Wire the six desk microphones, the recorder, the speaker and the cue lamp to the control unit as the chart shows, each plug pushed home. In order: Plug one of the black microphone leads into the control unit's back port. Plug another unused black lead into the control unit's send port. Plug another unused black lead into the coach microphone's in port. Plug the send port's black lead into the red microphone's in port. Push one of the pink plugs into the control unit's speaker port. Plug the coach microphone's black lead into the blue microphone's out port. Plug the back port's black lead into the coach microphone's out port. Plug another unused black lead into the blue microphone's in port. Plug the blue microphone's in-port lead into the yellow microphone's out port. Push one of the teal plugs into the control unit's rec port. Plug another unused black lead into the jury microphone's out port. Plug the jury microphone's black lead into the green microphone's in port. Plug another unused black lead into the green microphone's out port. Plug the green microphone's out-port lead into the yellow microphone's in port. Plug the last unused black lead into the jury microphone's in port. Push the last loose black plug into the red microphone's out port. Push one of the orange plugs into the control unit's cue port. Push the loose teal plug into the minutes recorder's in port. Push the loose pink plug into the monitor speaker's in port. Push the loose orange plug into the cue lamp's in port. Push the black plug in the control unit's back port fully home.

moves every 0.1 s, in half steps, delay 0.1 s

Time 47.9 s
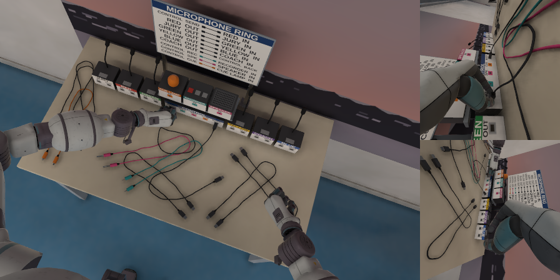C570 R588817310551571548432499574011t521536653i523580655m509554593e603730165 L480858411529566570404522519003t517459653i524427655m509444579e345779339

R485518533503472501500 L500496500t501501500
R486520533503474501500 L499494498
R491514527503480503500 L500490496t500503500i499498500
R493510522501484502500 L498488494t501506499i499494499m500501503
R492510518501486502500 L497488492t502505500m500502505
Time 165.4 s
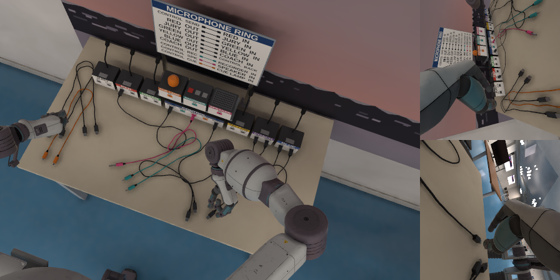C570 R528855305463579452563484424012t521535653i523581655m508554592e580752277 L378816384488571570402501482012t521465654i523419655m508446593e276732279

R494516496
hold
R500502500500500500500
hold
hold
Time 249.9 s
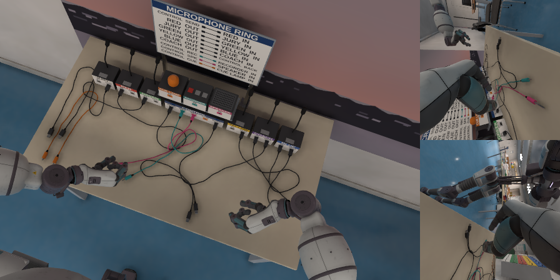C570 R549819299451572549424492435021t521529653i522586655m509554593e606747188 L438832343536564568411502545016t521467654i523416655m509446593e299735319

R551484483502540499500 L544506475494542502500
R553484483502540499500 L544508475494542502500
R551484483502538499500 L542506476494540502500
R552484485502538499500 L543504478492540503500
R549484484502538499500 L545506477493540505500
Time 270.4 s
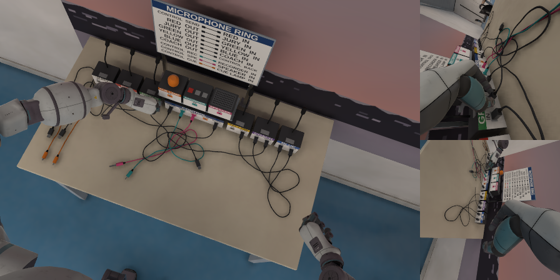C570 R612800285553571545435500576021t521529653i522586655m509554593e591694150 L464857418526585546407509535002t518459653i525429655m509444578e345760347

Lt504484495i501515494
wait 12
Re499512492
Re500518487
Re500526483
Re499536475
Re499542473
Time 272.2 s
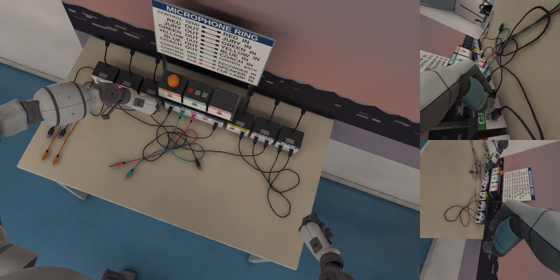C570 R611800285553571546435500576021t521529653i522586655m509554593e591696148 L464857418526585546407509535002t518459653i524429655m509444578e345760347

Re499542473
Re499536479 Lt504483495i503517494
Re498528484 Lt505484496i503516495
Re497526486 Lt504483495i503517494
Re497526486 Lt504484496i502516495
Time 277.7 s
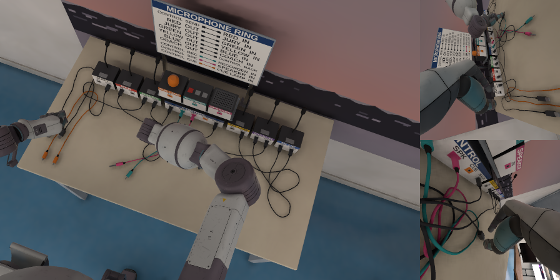C570 R510857357532580449593483532011t522535653i523580655m508555593e537755310 L378815384487571570402500483012t521465653i523419654m508446593e276736277

R500504500
hold
hold
hold
hold
R502502499500498500500
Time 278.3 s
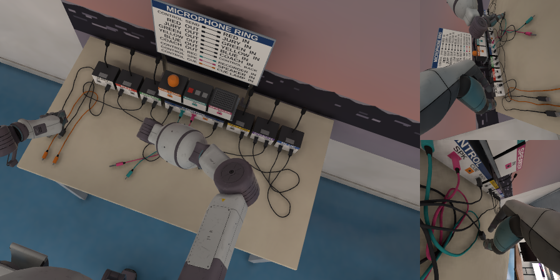C570 R510858357532580449593483532011t522535653i523580655m508555593e536755310 L378815384487571569402500483012t521465653i523419654m508446593e276736277

R504504500500496500500
R506506500499494503500
R506506500499494503500
R504508500500496500500
R502510499
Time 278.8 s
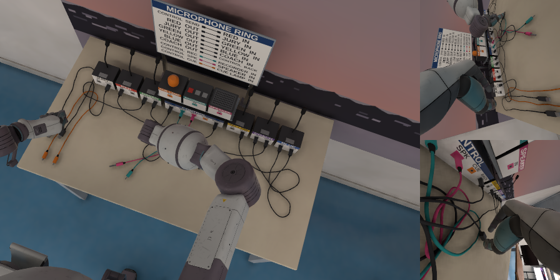C570 R511859357533580450592484536011t522535653i523580655m508555593e537755310 L378815384487571569402500483012t521465653i523419654m508446593e276736277

R500510500
R500510500
R500510500
R500510500
R500508500
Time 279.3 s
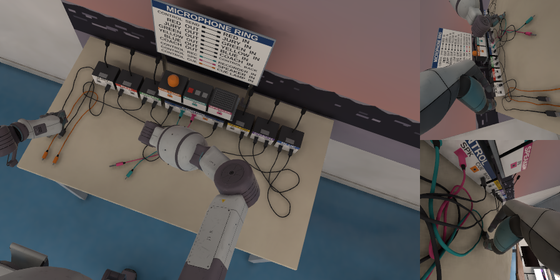C570 R511862357534580450592484536011t522535653i523580655m508555593e537757310 L378815384487571569402500483012t521465653i523419654m508446593e276736277

R498506501
R498506501
R500500500
hold
hold
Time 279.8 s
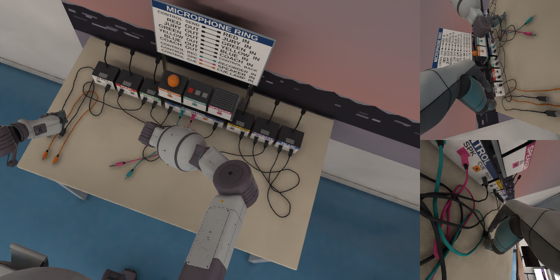C570 R511862357534580450592484536011t521536653i523580655m508555593e536758309 L378815384487571569402500483012t521465653i523419654m508446593e276736277

hold
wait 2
R500506500
R500512500
R499512498
R501510497
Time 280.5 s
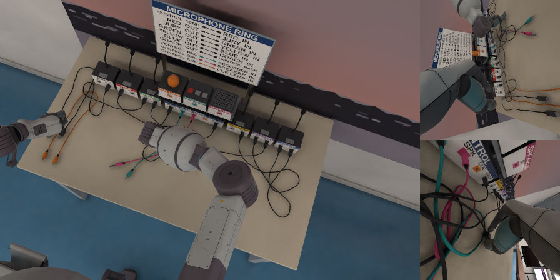C570 R511863357534580450592484536010t519537652i523580655m508555593e536758310 L378815384487571569402500483012t521465653i523419654m508446593e276736277

Rt504498501
hold
Rt504500501i500499500
Rt503503501i500495500
Rt503503501
Rt503504500i501495500
Rt504505500i501495500
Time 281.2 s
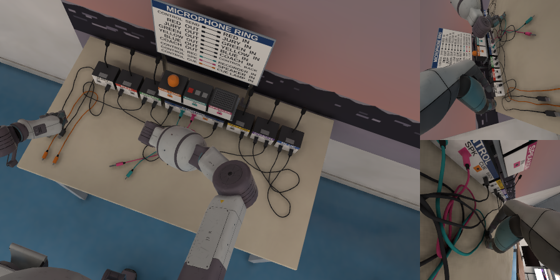C570 R511863357533580450592485536005t518540653i524576655m508554593e536759309 L378815384487571569402500483012t521465653i523419654m508446593e276736277

Rt504505500i501495500
Rt504503499i500497499
Rt505509498i501491497m500500497
Rt505516495i502485494m500499496
Rt506518494i503484494m500500496
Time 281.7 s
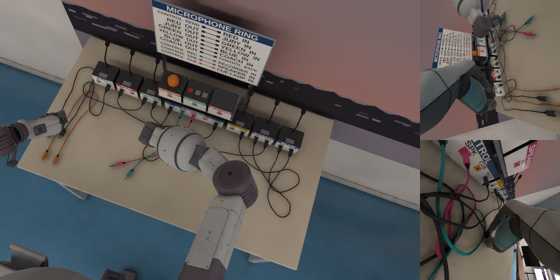C570 R511863357533580450592484536002t517541653i524572655m508555591e536759309 L378815384487571569402500483012t521465653i523419654m508446593e276736277

Rt506518495m500500496
Rm500500496
Rm500500496
Rm500500496
hold
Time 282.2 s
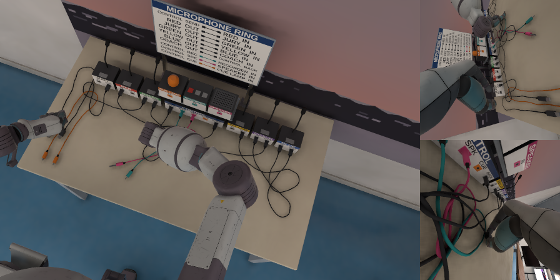C570 R511863357534580450592484536001t517542653i525571654m508554584e536759309 L378815384487571569402500483012t521465653i523419654m508446593e276736277

Rm500500496
R502498499500498500500
R502490499500494500500
R503476501500490500500t506518495m500501498
R503468501499484498500t505513497i501490497
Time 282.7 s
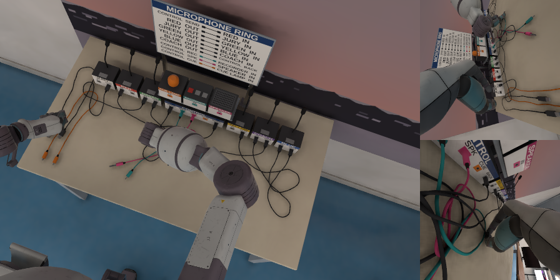C570 R511862357535580451591484539001t518542653i525572654m508555580e537757309 L378815384487571569402500483012t521465653i523419654m508446593e276736277

R506468504499476498500t504508498i500494498
R509474507499468498500t504508498e518458502
R514480510499464498500t503509498i501492498e519454499
R515482512499462498500t503511497i502490497e520456497
R515482512497462499500t502513496i502488496e523458494
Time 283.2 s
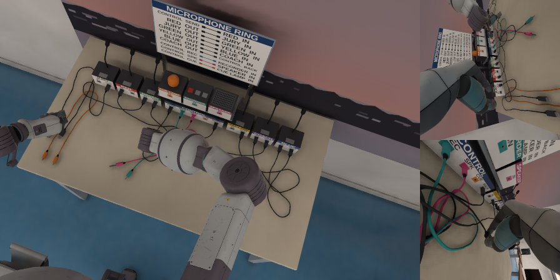C570 R514855359548579461578483561002t520542653i524573655m508556579e542746309 L378815384487571570402500483012t521465653i523419654m508446593e276736277

R516484509497460499500t502514496i502486496e536474487
R517482511499460498500t502516495i502485495e546486479
R516486509500460500500t503517494i503483494
R517486511502462499500
R518492508499462498500
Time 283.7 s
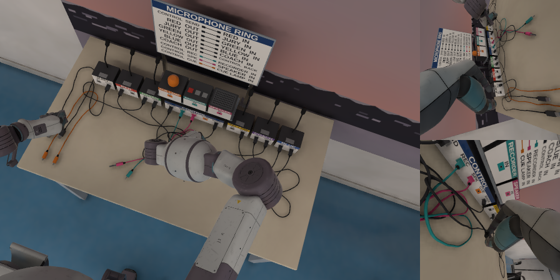C570 R519850363559578479551483584001t519542653i525572655m508556579e551739305 L378815384488571570402500483012t521465653i523419654m508446593e276736277

R515500507499460498500e543490471
R516500509499460498500e561512456
R517504506500460500500e570528447
R519506506502460499500e572534440
R519504506502460499500e571532433
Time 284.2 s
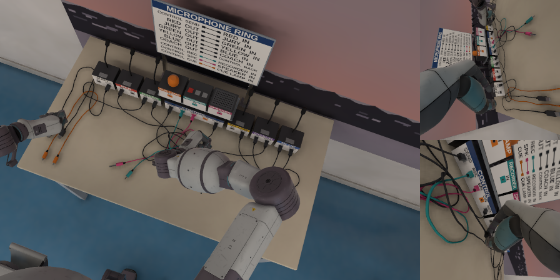C570 R523850366564576501518484597001t519542652i525572655m508556579e565742295 L378815384488571569402500483012t521465653i523419654m508446593e276736277

R520502508502460499500e565520438
R520504508502460499500e562518437
R520504508502460499500e558514436
R522502509502460499500e557516430
R522502509502460499500e552508434
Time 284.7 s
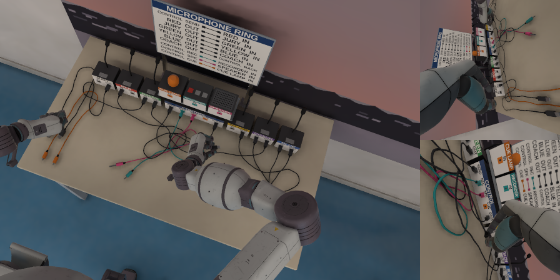C570 R527850369562575524483483597001t519542652i525572655m508556579e580746279 L378815384488571570402500483012t521465653i523419654m508446593e276736277

R523506504502460499500e545496443
R522502509502460499500e542496440
R522502509502460499500e542506434
R522504509503460501500
R523504511503460501500
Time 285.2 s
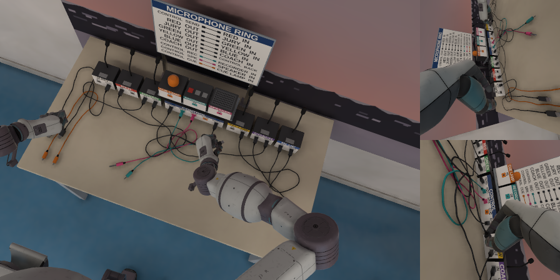C570 R532851372551574545450483585001t519542652i525572655m508556579e590746265 L378815384488571569402500483012t521465653i523419654m508446593e276736277

R523502511503460501500
R525502510501460502500
R525502510500460500500
R524502513502460499500
R523506511503460501500
